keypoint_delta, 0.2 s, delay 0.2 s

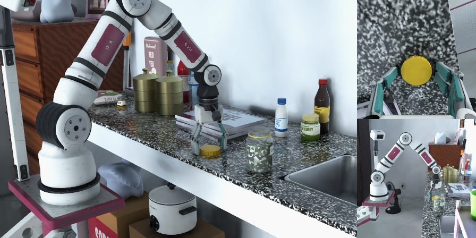R 86 500 1507, 1 100 1, -96 1 -28, 87. Camera 517, -1 26 97, 100 4 0

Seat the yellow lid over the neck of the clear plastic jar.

R500500500444500485557498517
